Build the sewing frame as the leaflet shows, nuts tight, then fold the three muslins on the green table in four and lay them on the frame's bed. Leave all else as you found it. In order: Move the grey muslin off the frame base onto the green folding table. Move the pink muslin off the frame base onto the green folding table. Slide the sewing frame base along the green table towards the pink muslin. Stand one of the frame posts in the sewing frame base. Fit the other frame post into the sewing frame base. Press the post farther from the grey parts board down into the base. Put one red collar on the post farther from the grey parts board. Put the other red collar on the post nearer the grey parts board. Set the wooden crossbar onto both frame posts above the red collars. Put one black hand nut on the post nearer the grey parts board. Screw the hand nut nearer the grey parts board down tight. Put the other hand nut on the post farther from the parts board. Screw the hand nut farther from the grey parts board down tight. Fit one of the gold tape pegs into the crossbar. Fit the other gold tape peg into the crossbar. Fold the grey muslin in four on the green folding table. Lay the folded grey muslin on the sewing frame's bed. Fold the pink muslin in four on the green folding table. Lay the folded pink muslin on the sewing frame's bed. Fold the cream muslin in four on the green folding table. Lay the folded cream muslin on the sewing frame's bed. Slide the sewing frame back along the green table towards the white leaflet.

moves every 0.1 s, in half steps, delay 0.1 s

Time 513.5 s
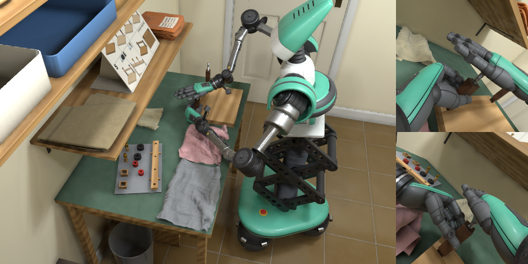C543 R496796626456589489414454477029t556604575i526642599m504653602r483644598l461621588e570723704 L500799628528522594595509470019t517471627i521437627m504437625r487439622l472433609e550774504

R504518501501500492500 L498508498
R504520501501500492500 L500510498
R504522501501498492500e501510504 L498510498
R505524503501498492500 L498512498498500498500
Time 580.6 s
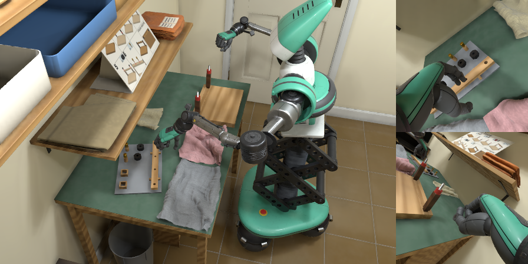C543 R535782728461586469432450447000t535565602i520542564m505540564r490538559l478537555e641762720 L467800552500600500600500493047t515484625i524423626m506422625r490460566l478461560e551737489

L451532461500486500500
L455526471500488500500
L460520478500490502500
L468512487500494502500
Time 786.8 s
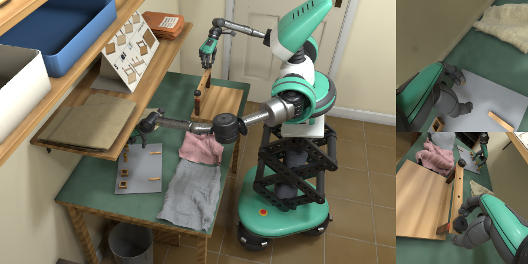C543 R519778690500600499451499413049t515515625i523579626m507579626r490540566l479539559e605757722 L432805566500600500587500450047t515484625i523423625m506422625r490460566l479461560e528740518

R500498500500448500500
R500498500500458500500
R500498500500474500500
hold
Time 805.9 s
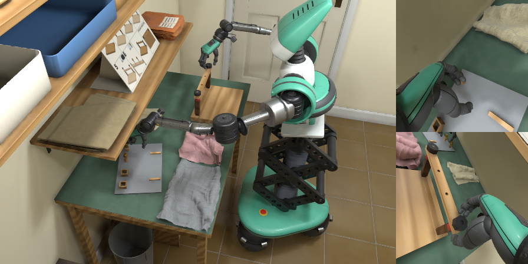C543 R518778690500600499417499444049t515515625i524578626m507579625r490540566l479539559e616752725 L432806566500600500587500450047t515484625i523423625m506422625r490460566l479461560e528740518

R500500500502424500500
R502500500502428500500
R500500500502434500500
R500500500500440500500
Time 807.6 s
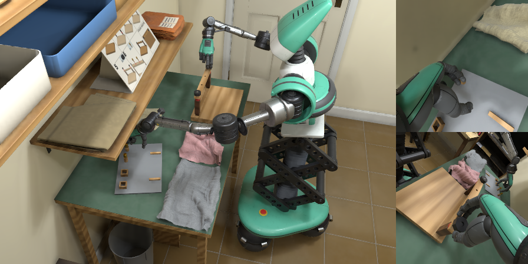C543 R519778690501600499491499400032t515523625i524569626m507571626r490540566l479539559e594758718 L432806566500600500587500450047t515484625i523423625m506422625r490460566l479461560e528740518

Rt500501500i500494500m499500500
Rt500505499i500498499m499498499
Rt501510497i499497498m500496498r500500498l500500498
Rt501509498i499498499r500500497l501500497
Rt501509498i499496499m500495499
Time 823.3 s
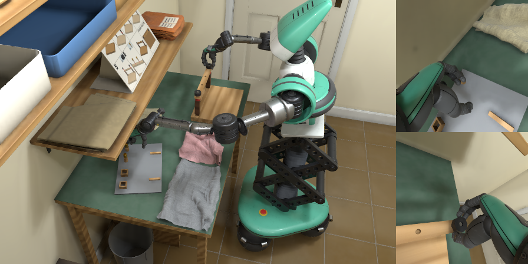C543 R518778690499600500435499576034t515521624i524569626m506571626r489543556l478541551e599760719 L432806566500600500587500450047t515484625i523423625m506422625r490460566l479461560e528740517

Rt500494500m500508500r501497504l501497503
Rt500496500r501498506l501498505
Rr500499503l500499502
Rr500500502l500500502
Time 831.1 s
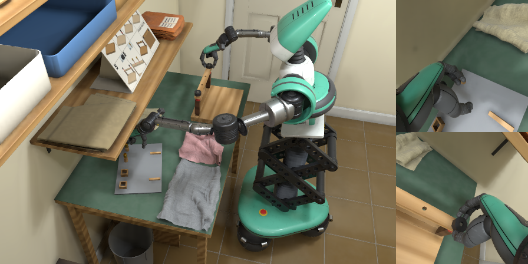C543 R518779690499600500406499535029t516523624i524566625m506568625r490543556l478541551e612753725 L432806565500600500587500450047t515484625i523423625m506422625r490460566l479461560e528740517

R500500500500540500500e466510489
R500500500500540500500t499510498
R500500500500540500500
R500500500500540498500
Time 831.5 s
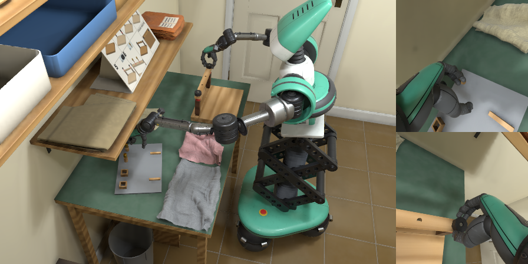C543 R518779690499600500421499561029t515523624i524566625m506568625r490543556l478541551e605756722 L432805566500600500587500450047t515484625i523423625m506422625r490460566l479461560e528740518

R500500502500532498500
hold
R502500500502504500500
hold
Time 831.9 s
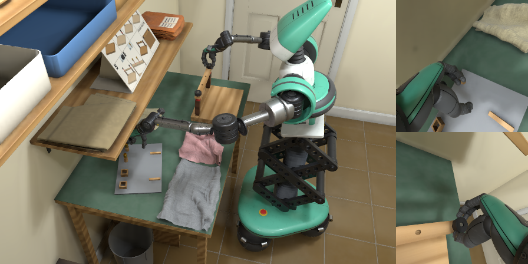C543 R518779690499600500435500576028t514523624i524566625m506568625r490543556l478541551e599759719 L432806565500600500587500450047t515484625i523423625m506422625r490460566l479461560e528740518

R502500500500500500500
hold
Rt501505499i500498499m500497499
Rt501500500i500500501m500499500
Rt500499500i500501500m500501500
Rt500499500i500502500m500502500
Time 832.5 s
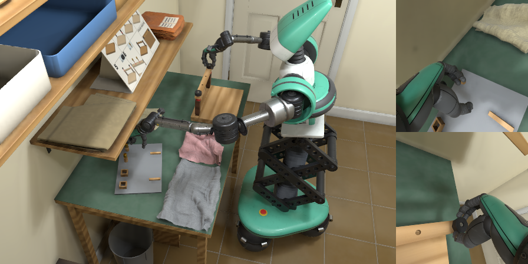C543 R518779690499600500436500577030t514522624i524566626m506568626r490543556l478541551e599759719 L432806566500600500587500450047t515484625i523423625m506422625r490460566l479461560e528740518

R500500500t500498500i500502500m500503500
Rt500497500i500503500m500503500
Rt500492500i500510500m500509500r500500503l500500502
Rt501494500i500510500r500499504l500499503
Rt501497500r500498507l501498506
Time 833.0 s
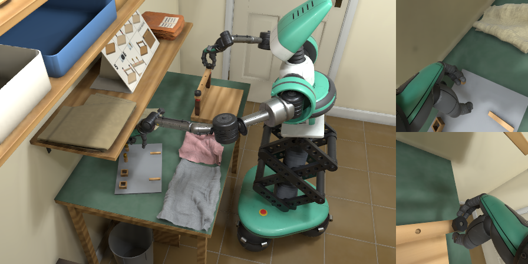C543 R518779690500600500436500577039t514518624i524571626m506573626r490543557l478541551e599759719 L432806566500600500587500450047t515484625i523423625m506422625r490460566l479461560e528740518

hold
Rr500500503l500500503
Rr500500502l500500502
Rr500500502l500500502
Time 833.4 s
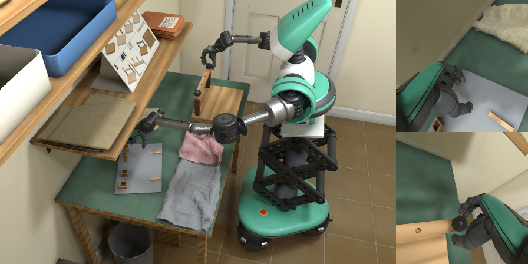C543 R518779690499600500436500577048t515515624i524578626m506579626r490541564l478540558e599759719 L432806566500600500587500450047t515484625i523423625m506422625r490460566l479461560e528740517

hold
Rr500500502
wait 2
R500498500500484500500
R500498500500466500500
R502498502500452500500
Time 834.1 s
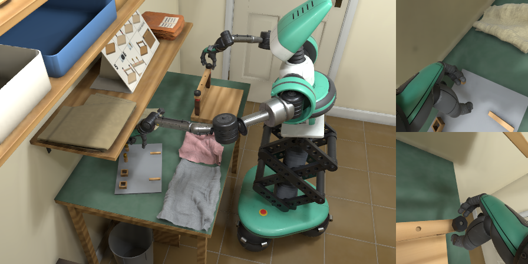C543 R518779690500600500430500572048t515515624i524578626m506579626r490541566l478540559e599758720 L432806565500600500587500450047t515484625i523423625m506422625r490460566l479461560e528740517

R504498501500446502500
R502498502500438502500
R502500500500432500500
R500500500500428500500
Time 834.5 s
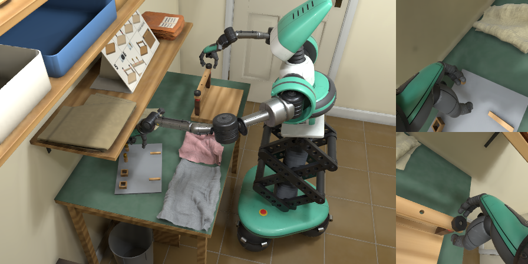C543 R518779690500600500407500538048t515515624i524578626m506579626r490541566l478540559e610755724 L432806566500600500587500450047t515484625i523423625m506422625r490460566l479461560e528740517

R500498500498424502500
R500498502498422502500
R500498502500420502500
R500498502500418500500
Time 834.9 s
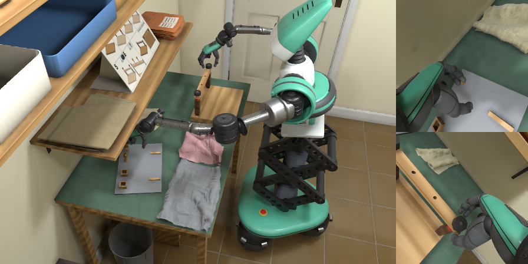C543 R518779690500600500401500485048t515515624i524578626m506579626r490541566l478540559e618750726 L432806566500600500587500450047t515484625i523423625m506422625r490460566l479461560e528740517

R500500500500418500500e481510497
R500500500500420502500
R500500500500422502500
R500500500500424500500
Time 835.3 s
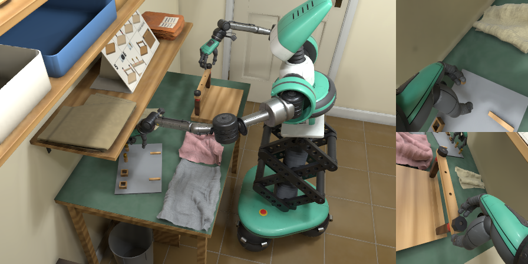C543 R518779690500600499426499433048t515515624i524578626m506579626r490541566l478540559e614752725 L432806566500600500587500450047t515484625i523423625m506422625r490460566l479461560e528740517

R500500500500428500500
R500500500502434500500
R500500500502440500500
R502498500502448500500
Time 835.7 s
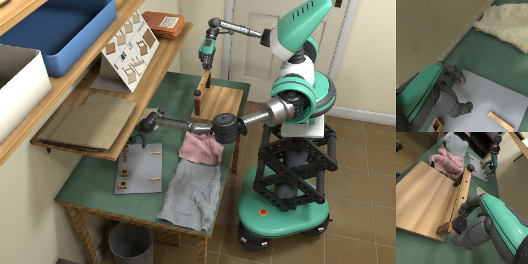C543 R518779690500600499467499406048t515515624i524578626m506579626r490541566l478540559e602756722 L432806566500600500587500450047t515484625i523423625m506422625r490460566l479461560e528740517

R502500500500458500500
R500498500500476500500
R500500500
hold
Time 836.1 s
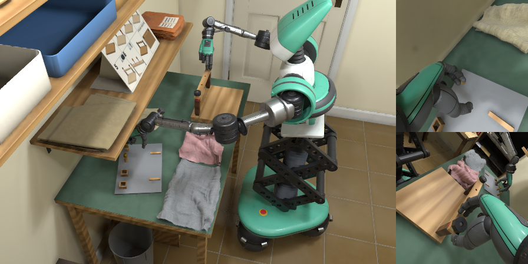C543 R518778690501600499491499400048t515515624i524578626m506579626r490541566l478540559e594757718 L432806566500600500587500450047t515484625i523423625m506422625r490460566l479461560e528740517

R502500500500500500500
Rt500503500i500497500m500497500
Rt500505500i500494500m500495500
Rm500495500
Rt500504500i500494500m500495500
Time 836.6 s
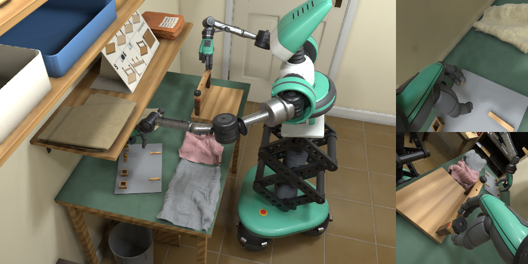C543 R518779690501600499491499400044t515517624i524576626m506577626r490541566l478540559e594757718 L432806566500600500587500450047t515484625i523423625m506422625r490460566l479461560e528740517

Rt500504500i500494500m500495500
Rt500504500i500494500m500495500
Rt500504500i500494500m500495500
Rt500501500i500494500m500494500
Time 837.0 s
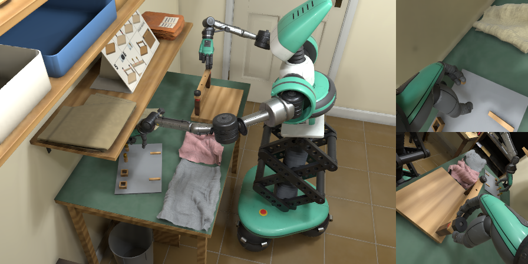C543 R518779690501600499491499400032t515522624i524568626m506570626r490541566l478540559e594757718 L432806566500600500587500450047t515484625i523423625m506422625r490460566l479461560e528740517

Rt500502499i499498499m500498499
Rt500507499i499497499m500497499r500500498l501500499
R500500502t501512498i499496499m500496498r500500497l501500497
Rt501511498i499496499
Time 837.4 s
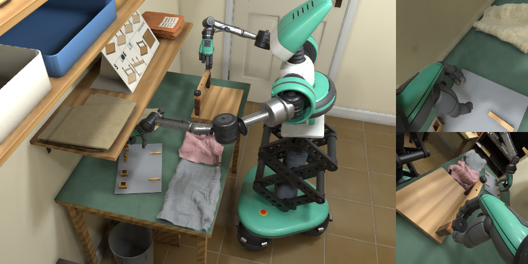C543 R518779690501600499491499400030t515522624i524566626m506569626r490541565l479540558e594757718 L432806565500600500587500450047t515484625i523423625m506422625r490460566l479461560e528740517

Rt501511498i499494498m500494498r500500497
Rt501510498i499493498r500500497l500500498
Rl500500498
R500498500500502500500r500500497l500501498
R500500500500516500500
R500500500500532500500i499494499r500501497l500501498
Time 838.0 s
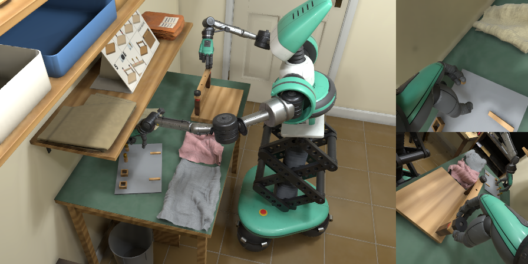C543 R518779690501600499491499400029t515524624i524566625m506569626r490541561l479540554e594757718 L432806566500600500587500450047t515485625i523423625m506422625r490460566l479461560e528740517

R502500502500540500500
R502500502500542500500
R500500502500542500500r499501498l500501498e541488516
R500500502500542500500
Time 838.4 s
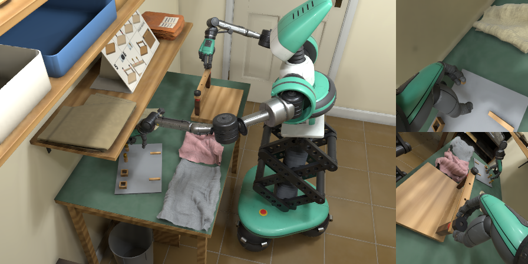C543 R518779690501600499466500406029t515524624i524566626m506569626r490541558l479541552e601757721 L432806565500600500587500450047t515485625i523423625m506422625r490460566l479461560e528740517

R500500502500540500500
R502500502500540500500
R500500502500542500500
R500500502500542500500
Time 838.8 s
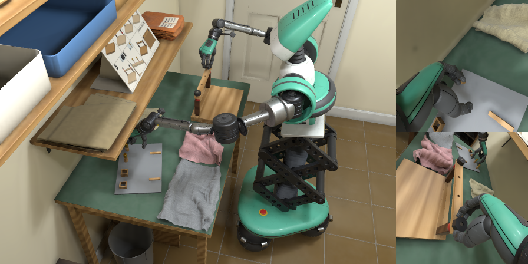C543 R518779690501600499441500419029t515524624i524566626m506569626r490542556l478542551e608754723 L432806565500600500587500450047t515484625i523423625m506422625r490460566l479461560e528740518

R500500502500542500500
R500500502500542500500
R500500502500542500500
R502500502500542500500
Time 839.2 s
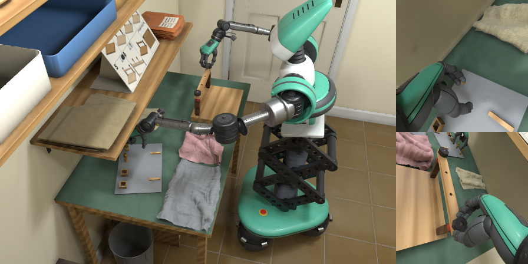C543 R518779690500600499420500441029t515524624i524567626m506569626r490542556l478542551e614752725 L432806565500600500587500450047t515484625i523423625m506422625r490460566l479461560e528740518

R502500502500540500500
R500500502500540500500
R500500502500542500500
R500500502500542500500
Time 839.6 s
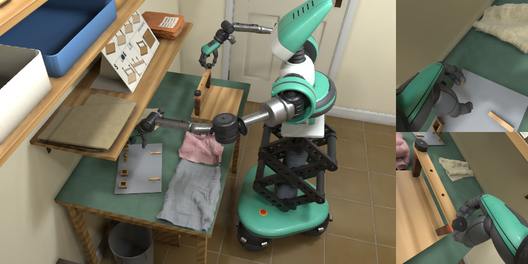C543 R518779690500600499406500466029t515524624i524567626m506569626r490542556l478542551e618749726 L432806565500600500587500450047t515484625i523423625m506422625r490460566l479461560e528740518

R500500502500540500500
R500500502500540500500
R502500500500542500500
R502500500500542500500
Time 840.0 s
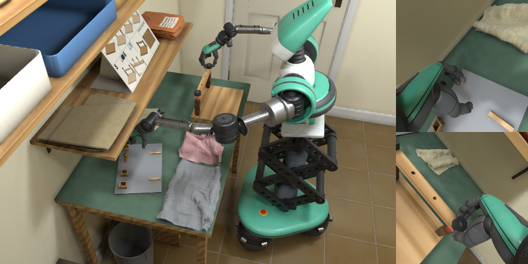C543 R518779690499600499400499495029t515524624i524567626m506569626r490542556l478542551e618749726 L432806565500600500587500450047t515484625i523423625m506422625r490460566l479461560e528740518

R500500502500540500500
R500500502500540498500
R500500500500542498500
R500500500500542500500
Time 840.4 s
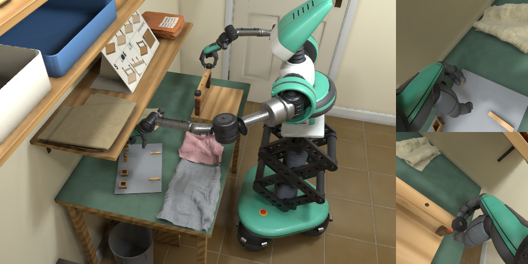C543 R518779690499600499403499524029t516524624i524567626m506568626r490542556l478542551e614752725 L432806565500600500587500450047t515484625i523423625m506422625r490460566l479461560e528740518

R500502500500540500500
R502500500500540500500e466512491
R500500500500540498500
R500502500500542498500
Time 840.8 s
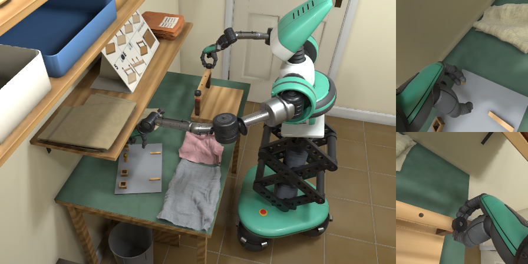C543 R518779690499600499414499552029t515524624i524566626m506568625r490542556l478542551e608755723 L432805566500600500587500450047t515485625i523423625m506422625r490460566l479461560e528740518

R500502500500542498500
R500500500502538500500
R500500500502524500500
hold
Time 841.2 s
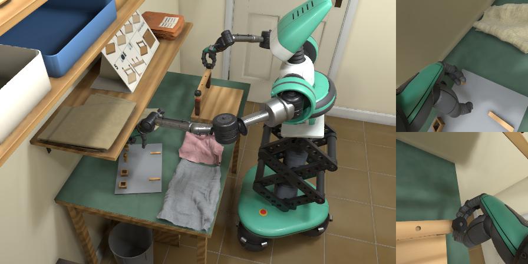C543 R518779690499600500433499574029t515523624i524566626m506568625r490542556l478542551e600758720 L432805565500600500587500450047t515484625i523423625m506422625r490460566l479461560e528740517

hold
hold
hold
R500502500
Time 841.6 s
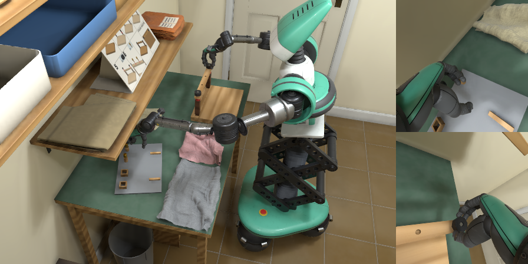C543 R518779690499600500436499577029t515523624i524566626m506568625r490542556l478542551e598759719 L432806566500600500587500450047t515484625i523423625m506422625r490460566l479461560e528740517

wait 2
Rt501508499i499495499m500496499r500501499
Rt500503500i500498500m500499500r500501500
Rt500499500i500501500m500501500r500499500
Rt500499500i500502500r500499500
Rt500498500i500502500m500502500
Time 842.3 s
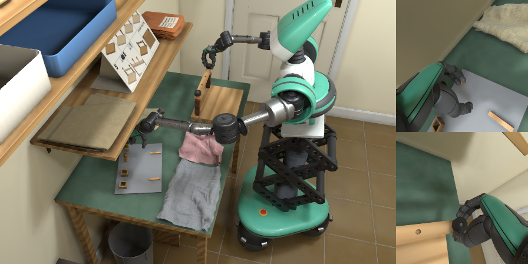C543 R518779690499600500436499577031t515522625i524567626m506569626r490542556l478542551e598759719 L432806566500600500587500450047t515484625i523423625m506422625r490460566l479461560e528740517

Rt500498500i500503500m500503500
Rt500495500i500507500m500506500r500500502l500499501
Rt500493500i500511500m500508500r500499504
Rt500495500r500501505l501498505
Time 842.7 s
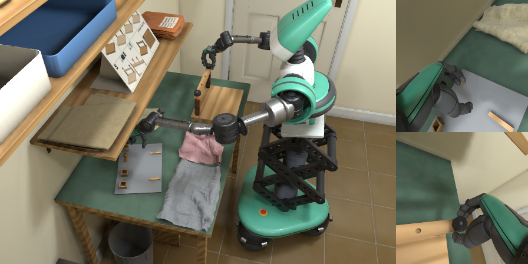C543 R518779690499600500436499577039t515519625i524573626m506574626r490541557l478541551e599759719 L432806566500600500587500450047t515484625i523423625m506422625r490460566l479461560e528740517

Ri500504500r500499506l501499504
Rl501498504
Rr500498503l501498503
Rr500500502
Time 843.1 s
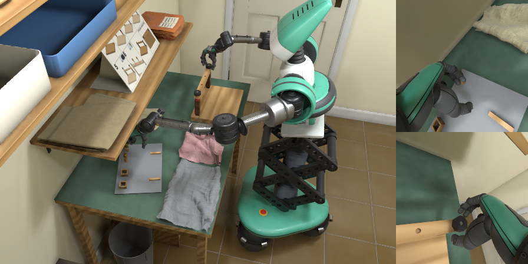C543 R518779690499600500436499577049t515515625i524579626m506579626r490540564l479539557e599759719 L432806566500600500587500450047t515484625i523423625m506422625r490460566l479461560e528740517

Rr500500502l500500502
hold
Rr500500501
Rl500501501
R502500500500498500500
R502500500500484500500
R500498500500466500500
R500498500500452500500
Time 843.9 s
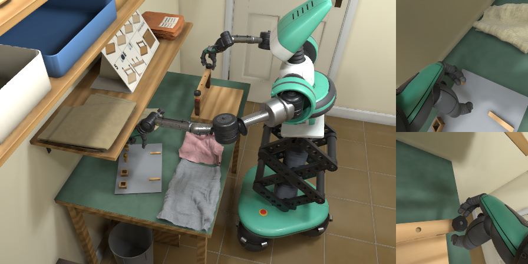C543 R518779690499600500433499574049t515515625i524579626m506579626r490540566l478539559e600758720 L432806565500600500587500450047t515484625i523423625m506422625r490460566l479461560e528740517

R502498500500446500500
R502498500500438500500
R502498500498432500500e558464519
R502498502498428502500
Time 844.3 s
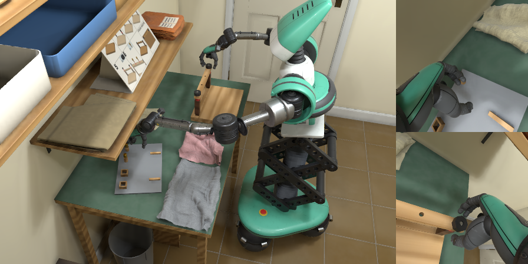C543 R518779690500600500410500543049t515515625i524579626m506579626r490540566l479539559e609755724 L432806566500600500587500450047t515484625i523423625m506422625r490460566l479461560e528740517

R502498502498426502500
R500500502500422502500
R500500502500420502500
R500500502500418502500
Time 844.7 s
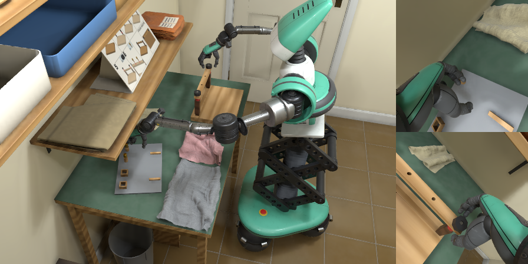C543 R518779690500600500400500492049t515515625i524579626m506579626r490540566l479539559e618749726 L432806566500600500587500450047t515484625i523423625m506422625r490460566l479461560e528740518

R500500502500418500500
R500498500500420500500
R500498500500422500500
R500500500500424502500
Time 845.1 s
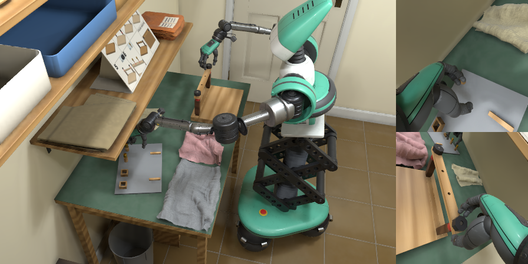C543 R518779690500600499421500439049t515515625i524579626m506579626r490540566l479539559e614751725 L432806566500600500587500450047t515485625i523423625m506422625r490460566l479461560e528740518

R500500500500428502500
R500500500502434500500
R500500500502440500500
R500500500502448500500
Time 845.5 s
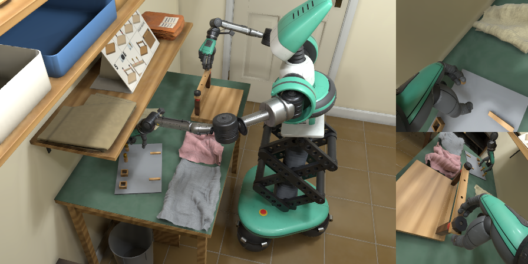C543 R518779690500600499462499408049t515515625i524579626m506579626r490540566l479539559e603756722 L432806566500600500587500450047t515485625i523423625m506422625r490460566l479461560e528740518

R500500500502458500500
R502498500500476500500
R502500500500490500500
hold
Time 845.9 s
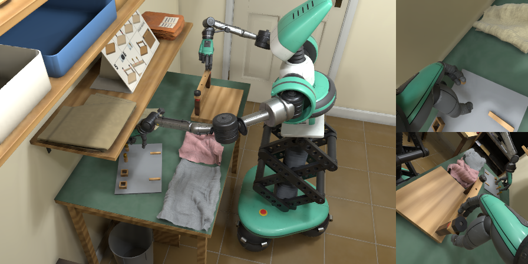C543 R518779690501600499491499400049t515515625i524579626m506579626r490540566l479539559e595757718 L432806565500600500587500450047t515484625i523423625m506422625r490460566l479461560e528740518

hold
Rt500503500i500496500m500496500
Rt500505500i500493500m500494500
Rt500505500i500493500
Rt500505500i500492500m500494500
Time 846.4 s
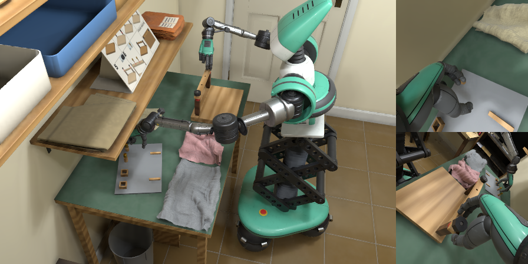C543 R518779690501600499492499400044t515517625i524575626m506576626r490540566l479539559e594757718 L432806566500600500587500450047t515484625i523423625m506422625r490460566l479461560e528740518

Rt500505500i500492500m500494500
Rt500504500i500492500m500494500
Rt500505499i499494499m500494499
Rt500502500m500498499
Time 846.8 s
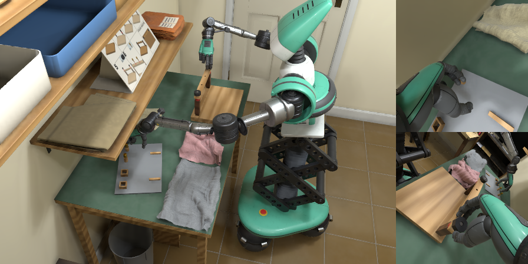C543 R518779690500600499492499400031t515522625i524567626m506569626r490540566l479539559e594757718 L432806566500600500587500450047t515485625i523423625m506422625r490460566l479461560e528740518

Rt501506498i499495498m500497498r500500499
Rt501511498i499493498m500495498r500500497l501500497
hold
Rr500500497
Rr500500497l501500498
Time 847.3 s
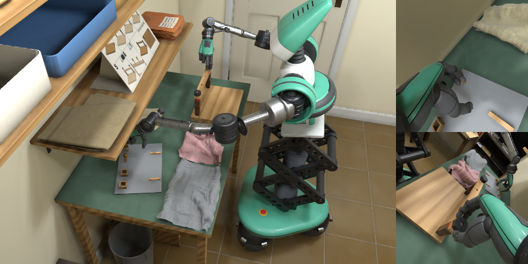C543 R518779690501600499492499400029t515523624i524566626m506568625r490540564l479539557e594757718 L432806566500600500587500450047t515484625i523423625m506422625r490460566l479461560e528740518

Ri499492498l501500498
Rr500500497l500500498
R500498500500504500500r500500497l500500498
R500498500500516500500
R500498502500532500500i499493498r500501498l500501498
